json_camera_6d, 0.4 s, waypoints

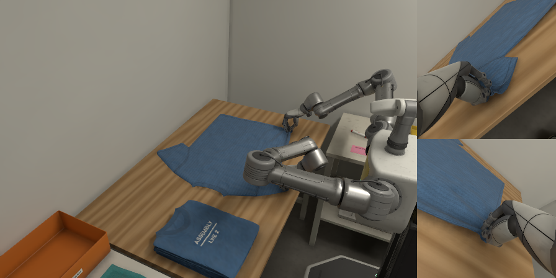R 471 -52 2048, 0 84 54, -90 -24 37, 0, tips 19 52 130, 25 63 135, 6 59 133, -11 57 131. L 364 218 1626, 0 84 54, 81 32 -50, 0, tips 21 -59 127, 30 -64 136, 6 -51 131, -11 -56 131. Base. Camera 1073, -1 -84 -54
{"right": {"position": [0.471, -0.052, 2.048], "rotation": [-0.439, 0.483, -0.758, -0.899, -0.237, 0.369], "gripper": 0.000, "thumb": [0.019, 0.052, 0.130], "index": [0.025, 0.063, 0.135], "middle": [0.006, 0.059, 0.133], "ring": [-0.011, 0.057, 0.131]}, "left": {"position": [0.364, 0.218, 1.626], "rotation": [0.589, -0.437, 0.679, 0.808, 0.320, -0.495], "gripper": 0.000, "thumb": [0.021, -0.059, 0.127], "index": [0.030, -0.064, 0.136], "middle": [0.006, -0.051, 0.131], "ring": [-0.011, -0.056, 0.131]}, "base": [0.000, 0.000, 0.000]}

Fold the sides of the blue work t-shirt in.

{"right": {"position": [0.471, -0.047, 2.050], "rotation": [-0.439, 0.483, -0.758, -0.898, -0.230, 0.374], "gripper": 0.000, "thumb": [0.022, 0.079, 0.114], "index": [0.021, 0.039, 0.124], "middle": [0.006, 0.050, 0.129], "ring": [-0.011, 0.056, 0.131]}, "left": {"position": [0.364, 0.221, 1.628], "rotation": [0.589, -0.434, 0.682, 0.808, 0.316, -0.497], "gripper": 0.000, "thumb": [0.022, -0.080, 0.115], "index": [0.021, -0.039, 0.125], "middle": [0.006, -0.048, 0.130], "ring": [-0.011, -0.055, 0.131]}, "base": [0.000, 0.000, 0.000]}
